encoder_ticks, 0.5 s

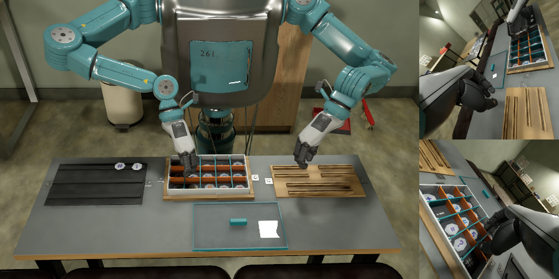R joints 99 41 -112 124 36 -61 82, 476 -111 47, 3 0 -100, 94 33 3, 32, tips 15 24 124, 23 70 125, 6 70 125. L joints 60 48 -42 106 73 -74 -7, 528 202 118, 0 0 -100, -64 77 0, 12, tips 13 -33 124, 21 -61 125, 4 -61 125. Torso joints 255. Base. Camera 1209 -75 784, -75 3 -66, 3 100 1
3169,2518,778,3455,2452,1356,2982,32,15,24,124,23,70,125,6,70,125,2725,2595,1570,3251,2877,1209,1966,12,13,-33,124,21,-61,125,4,-61,125,255,0,0,2048

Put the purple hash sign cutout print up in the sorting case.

3164,2717,747,3559,2346,1277,3093,32,15,23,125,23,70,125,6,70,125,2726,2595,1570,3252,2877,1208,1967,13,13,-33,124,21,-61,125,4,-61,126,255,0,0,2048
